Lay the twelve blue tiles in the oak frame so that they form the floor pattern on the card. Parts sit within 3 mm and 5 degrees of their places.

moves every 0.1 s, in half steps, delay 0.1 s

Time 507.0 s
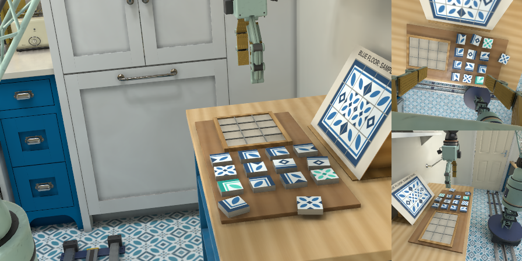C522 R527599588500600500510500401176e451455520

hold
R499502496
R497508489
R490520470500496500500
R485534447500492500460
R482546430500492500460
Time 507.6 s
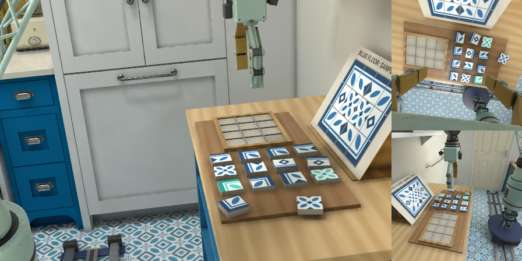C522 R526603583500600500513500401173e451454519

R479552423500492500460
R478554420500492500460
R477552418500492500460
R479554418498490499460
R479554418498490501460
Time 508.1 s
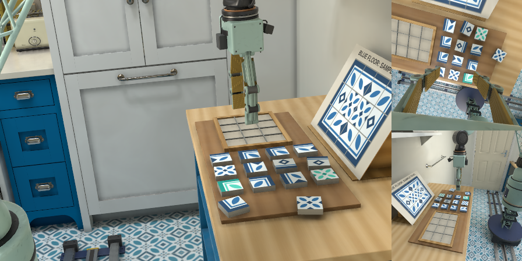C522 R520617561500600501521501402102e452451510

R478554420498492501500
R479554418498492501500
R476554420498492499500
R478556420496492499500
R478554420496490501500
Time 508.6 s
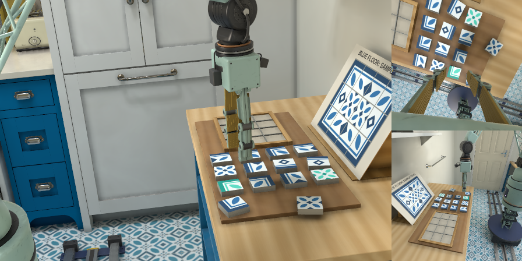C522 R514633539500600502529501404070e456451503

R478552420498490501500
R480548427498492499500
R482542440498492499500
R488532457496494501500
R493522475
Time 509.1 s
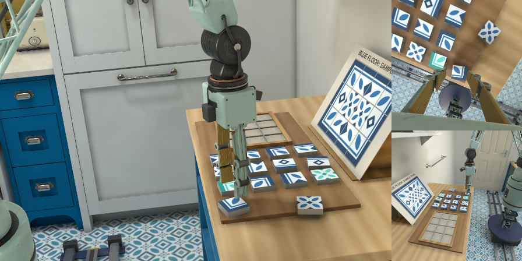C522 R509646520500600502537501407070e464454497

R495514488
R499508498498498499500
hold
hold
hold
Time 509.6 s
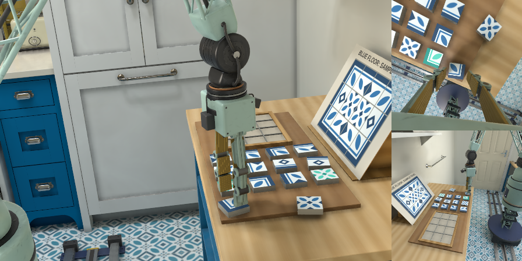C522 R508649517500600500539500408070e467455497

hold
R502510501500502500500
R502518501
R502524501
R500522500
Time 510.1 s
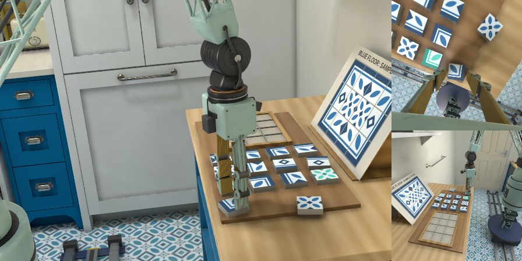C522 R508652517500600500538500407070e469457498

R500520500
R500514500
hold
hold
hold
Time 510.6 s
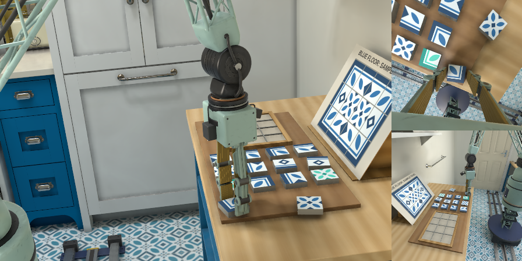C522 R508655517500600500538500407070e472460500

R500500500500500500483
hold
hold
hold
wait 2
R500494500
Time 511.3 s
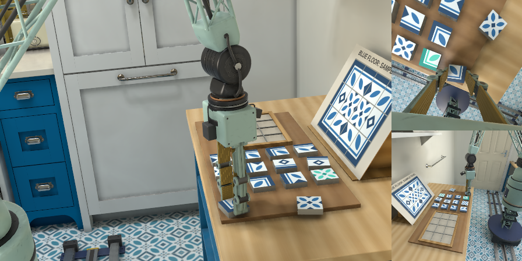C522 R508655517500600500538500407057e472460500

R500482500
R501466504500498500500
R503452511500496500500
R510448528499490502500
R524452558500478500500
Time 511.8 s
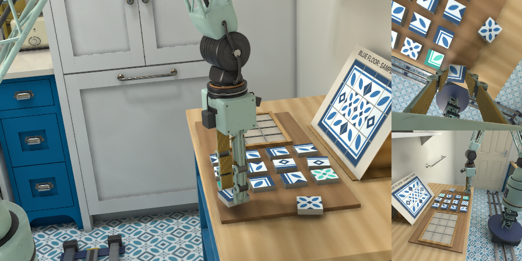C522 R509647519501600500540500408057e467455498

R534468581500468500500
R538486595500464500500
R540498602502464501500
R542502603502464499500
R540500602503464497500
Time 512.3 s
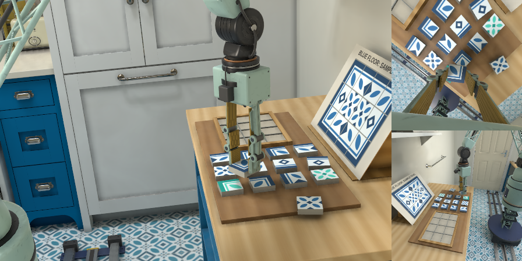C522 R519641543499600498566499425057e464457508

R540500602505464497500
R540500602504466499500
R543502601504466499500
R540502602505464497500
R540502602505464497500
